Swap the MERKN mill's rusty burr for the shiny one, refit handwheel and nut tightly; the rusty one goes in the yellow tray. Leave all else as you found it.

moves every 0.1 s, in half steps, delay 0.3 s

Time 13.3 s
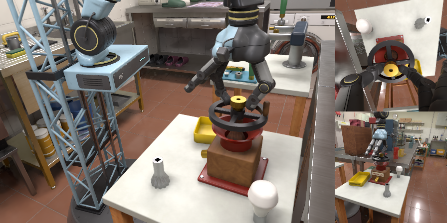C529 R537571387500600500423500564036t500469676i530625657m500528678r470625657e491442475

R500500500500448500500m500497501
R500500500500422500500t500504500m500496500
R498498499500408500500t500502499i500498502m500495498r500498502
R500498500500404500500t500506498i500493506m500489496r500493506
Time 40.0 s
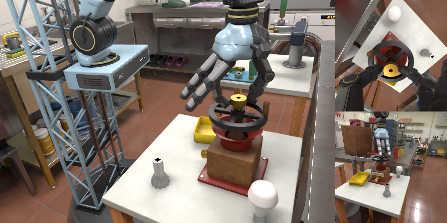C529 R537570386500600500400500504044t500465676i530625657m500532678r470625657e486440471

R501500498499572502500
R500500500499534502500
hold
hold
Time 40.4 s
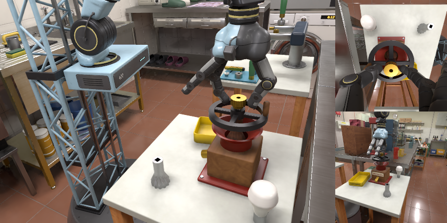C529 R537570386500600500422500563044t500465676i530625657m500532678r470625657e491442475

Rm500499500
R500500500500498500500t500504500m500496500
R500500500500496500500t500505500m500494500
R500500500500492500500t500505500
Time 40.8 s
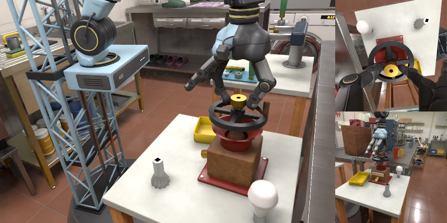C529 R537570386500600500424500565044t500465676i530625657m500532678r470625657e491442476

R500500500500488500500t500505500m500494500
R500500500501478498500t500505500m500499500
R500500500501466498500t500502499m500496498
R498500499500440500500t500506498i500496503m500489496r500495504
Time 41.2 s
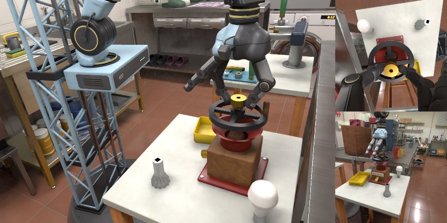C529 R537570386499600500421500561034t500470676i530625657m500528679r470625657e491442475

R499500502500418500500t500510497i500493506m500482494r500493506
R500498500498406499500t500511497i500493506m500483495r500493506
R500498500498404499500i500492506m500483495r500492506
R500498500500404500500t500511497i500492506r500492506
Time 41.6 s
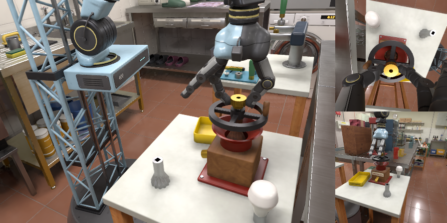C529 R537570386500600500403500525030t500472676i530621660m500525677r470621660e487441472

R500498500500404500500i500492506r500492506
R500498500500406500500i500492505r500492505
R499498502500406500500i500492505r500492505
R500498500500408500500i500492505r500492505
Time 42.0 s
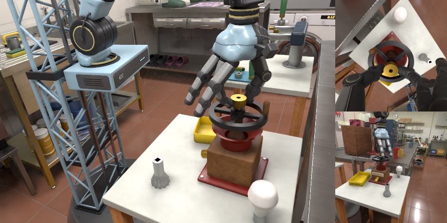C529 R537570386500600500410500456029t500472676i530612667m500524678r470612667e482439468

R499498502500408500500t500511496i500492505r500492505
R499498502500408500500
R499498502500408500500
R498498499500410500500
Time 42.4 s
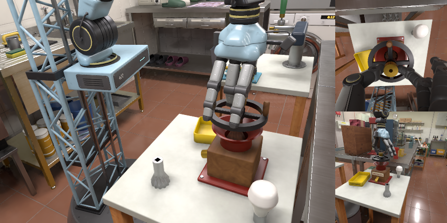C529 R537570386500600500457500410029t500472676i530603673m500525678r470603673e478438464

R498498499500410500500
R498498499500408500500
R497498501500408500500
R498498499500408500500
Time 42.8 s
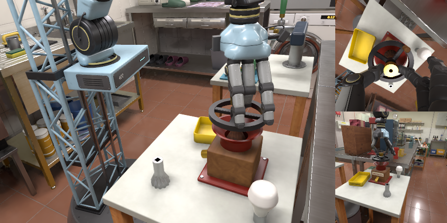C529 R537570386500600499522500403029t500472675i530599675m500524678r470599675e474437461

R498498499502410501500
R498498499502410501500
R498498499500408500500
R498498499500408500500
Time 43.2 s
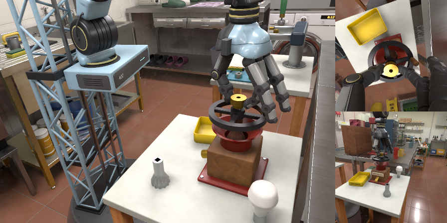C529 R537570387500600500578500438029t500472675i530599675m500525678r470599675e470437457

R498498499500408500500
R498498499500408500500e478500476
R498498499500408500500
R499498497500410500500
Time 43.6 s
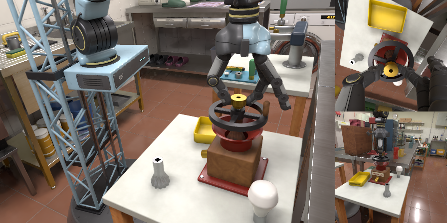C529 R537570387500600500600500500029t500472675i530599675m500525678r470599675e467437454

R499498497500410500500
R499498497500408500500
R501496498499408502500
R501496498499408502500
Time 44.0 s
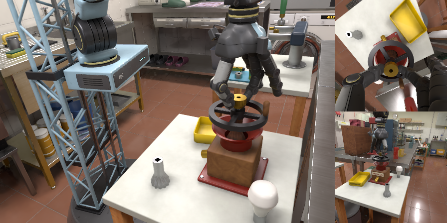C529 R537570387500600500579500561029t500472675i530599675m500525678r470599675e462437449

R501496498500408500500
R501496498500408500500
R501494498500408500500
R501494498498406499500
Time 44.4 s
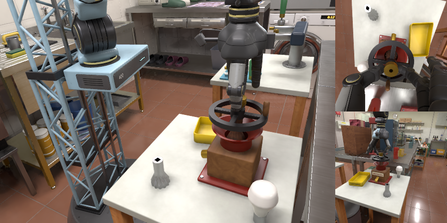C529 R537570387500600500523500597029t500472675i530599675m500525678r470599675e459438445

R501494498498404499500
R500494500498404499500
R501494498500426500500
R500494500500464500500
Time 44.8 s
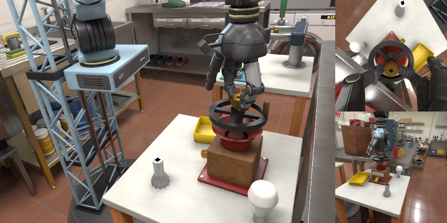C529 R537570387500600500456500590029t500472675i530599675m500525678r470599675e455439441

hold
R500494500498500499500
hold
hold
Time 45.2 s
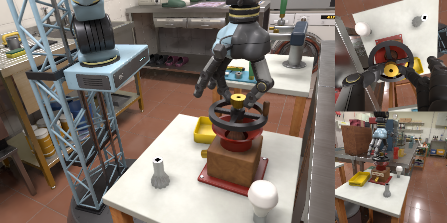C529 R537570387500600500429500570029t500472675i530599675m500525678r470599675e453440438

R500500500500500500500
hold
hold
hold
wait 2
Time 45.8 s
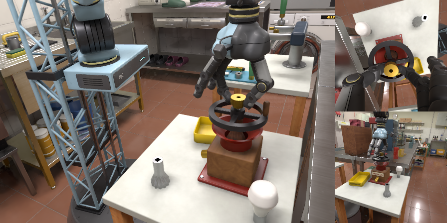C529 R537570386500600500429500570029t500473675i530599675m500525678r470599675e453440438

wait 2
R500498500500502500500t500508498m500488496
R500496500500504500500t500502499m500496499
R500498500500506500500t500499500m500501500
R500500500498510499500
R500500500498522499500t500499500
R500500500500536500500t500499500m500501500
R502500501500560500500t500496500m500503500
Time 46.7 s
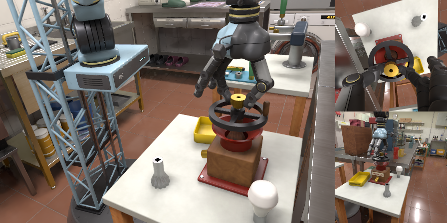C529 R537570386500600500431500573032t500471676i530599675m500527678r470599675e453440439

R500500500500582500500t500493500i500509494m500506500r500509494
R501500503500594500500t500494500i500514491m500506499r500515491
R500500500500594500500t500497500i500515490m500504499r500520487
R500500500500592500500i500516489m500501500r500514490
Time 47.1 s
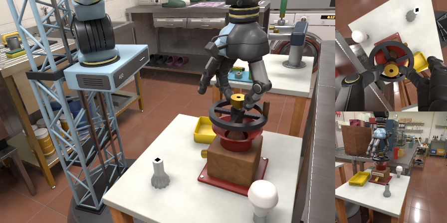C529 R537570386500600500459500591037t500469676i530599675m500529679r470599675e456439442

R500498500500592500500i500513490r500507494
R500498500500592500500r500505496
R500500500500590500500m500499500
R500500500500590500500i500504496
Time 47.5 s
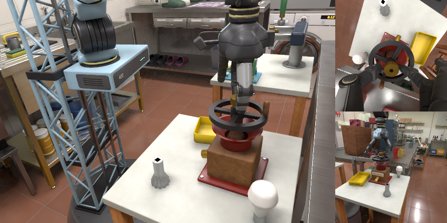C529 R537570386500600500526500597046t500465676i530618663m500534678r470618663e460438446

R500500500500592500500r500505496
R500498500500592500500r500504496
R499500502500590500500
R499500502500590500500i500503497
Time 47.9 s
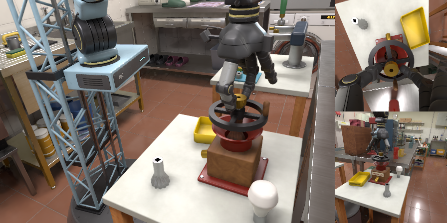C529 R537570386500600500580500560045t500465676i530621660m500533678r470621660e464437450

R500500500500592500500
R500498500500592500500
R500500500500590500500
R500500500500590500500i500503497
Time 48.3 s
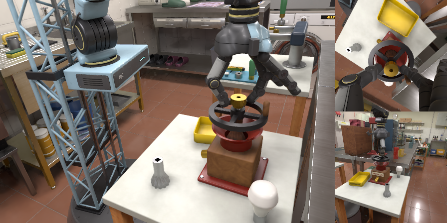C529 R537570387500600500600500497045t500465676i530621660m500533678r470624657e467437454

R500500500500592500500
R500500500500592500500
R500500500500590500500i500503497
R500500500500590500500
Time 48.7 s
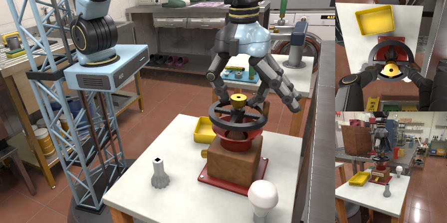C529 R537570386500600500577500436045t500465676i530620661m500533678r470625657e471437458

R500500500500592500500i500503497
R501500503500592500500i500506494
R500500500500590500500i500507494
R500500500500590500500
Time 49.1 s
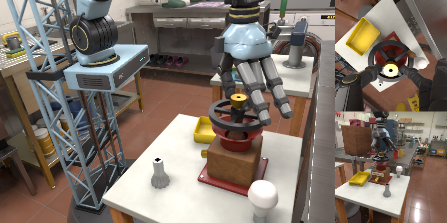C529 R537570386500600500520500402045t500465676i530618663m500533678r470625657e475437461

R500500500500592500500i500504497
R500500500500592500500i500503497
R500500500500594500500
R500500500500594500500
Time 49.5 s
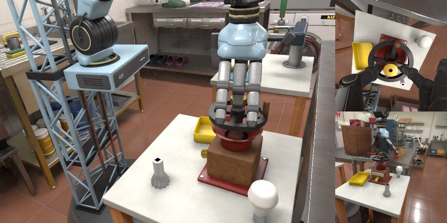C529 R537570386500600500455500411045t500465676i530623659m500533678r470625657e479438465

R500500500500596500500
R500500500500596500500
R500500500500594500500
R500500500500594500500
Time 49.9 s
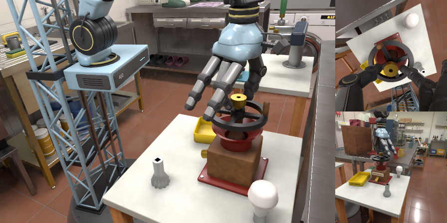C529 R537570386500600500409500460045t500465676i530625657m500533678r470625657e483439469

R500500500500596500500
R500500500502596501500
R500500500502574501500
R501500498499536502500
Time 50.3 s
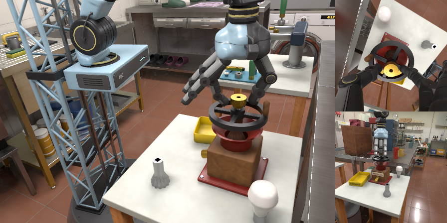C529 R537570386501600500404501528045t500465676i530625657m500533678r470625657e488441474

hold
R500500500500500500500
hold
hold
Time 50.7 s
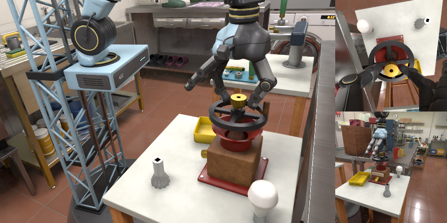C529 R537570386500600500424500566045t500465676i530625657m500533678r470625657e492442476

R499500502500496500500t500503500m500496500
Rt500507500m500495500
R497500501500494500500t500510500m500495500
R500500500500490500500t500504500m500495500
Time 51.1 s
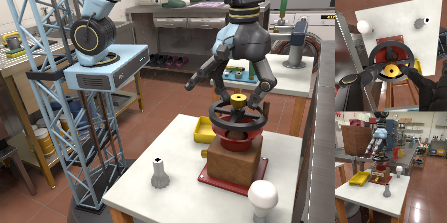C529 R537570386500600500424500565045t500465676i530625657m500533678r470625657e492442476

R500500500500478500500t500505500m500495500
R500498500500464500500t500501500m500499500
R500498500500440500500t500505499i500497503m500493498r500497503
R500500500500418500500t500509497i500493506m500486495r500493506
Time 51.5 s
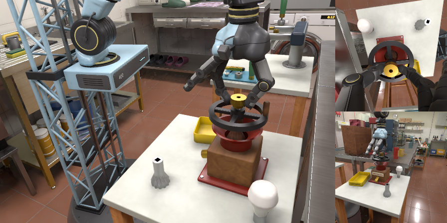C529 R537570386500600500420500560033t500471676i530625657m500527678r470625657e491442476

R500500500500406500500t500512496m500483494r500493506
R499498502500404500500i500492506r500492506
R499498502500404500500t500512496i500492506m500483494r500492506
R500498500500404500500i500492506r500492506
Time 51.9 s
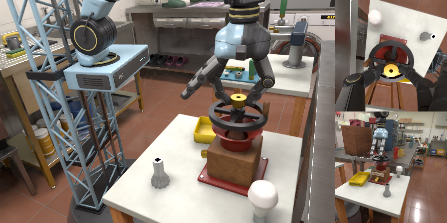C529 R537570386500600500401500516030t500473676i530621660m500525678r470621660e487440472

R500498500500406500500i500492505r500492505
R498498499501406498500i500492505r500492505
R497498501501408498500i500492505r500492505
R500498500500410500500i500492505r500492505
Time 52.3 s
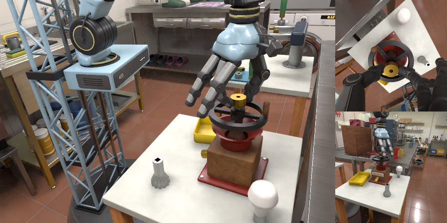C529 R537570386499600500414499449029t500473675i530612667m500525678r470612667e482439468

R500498500498410499500i500492504r500492504
R500500500500408500500
R497500501500408500500
R500498500500408500500i500496502r500496502
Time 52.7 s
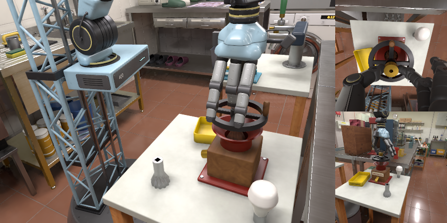C529 R537570387500600500465500406029t500473675i530602673m500525678r470602673e477438464

R500498500500408500500
R498498499500410500500
R500500500500410500500e477498477
R500498500500408500500
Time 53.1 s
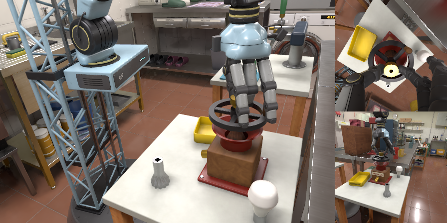C529 R537570387500600500531500405029t500473675i530597676m500525678r470596676e473437460

R498498499500408500500
R500498500500410500500
R500498500500410500500
R500498500500408500500
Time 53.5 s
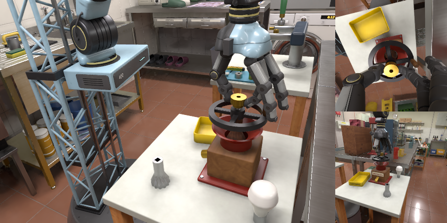C529 R537570387500600500583500445029t500473675i530595677m500525678r470594677e469437456

R500500500500408500500
R500500500500408500500
R500500500500408500500
R500498500500408500500
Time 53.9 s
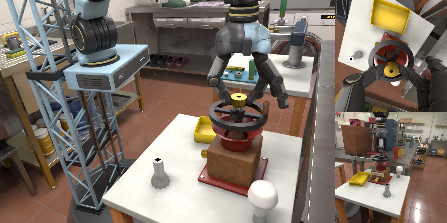C529 R537569387500600500600500508029t500473675i530595677m500525678r470594677e465437452

R500498500500410500500
R500498500500410500500
R500498500500408500500
R498498499500408500500
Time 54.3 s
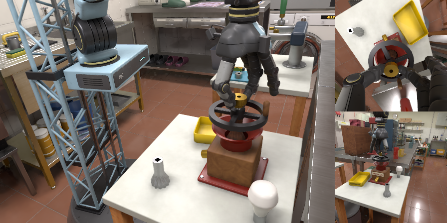C529 R537569387500600500573500568029t500473675i530595677m500525678r470594677e462437449

R498498499500410500500
R500498500500410500500
R502496501500408500500
R500498500500406500500
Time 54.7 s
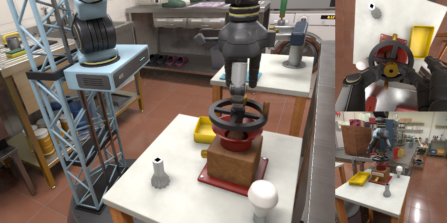C529 R537569386500600500515500599029t500473675i530595677m500525678r470594677e458438445

R500498500500406500500
R500500500500424500500
R500498500500460500500
R499500502500488500500
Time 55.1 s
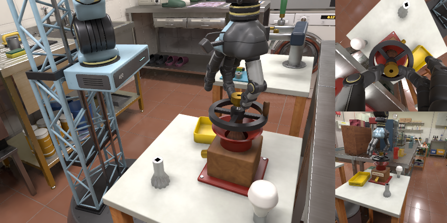C529 R537569386500600500450500587029t500473675i530595677m500525678r470594677e454439440

hold
hold
R500490500
R500480500
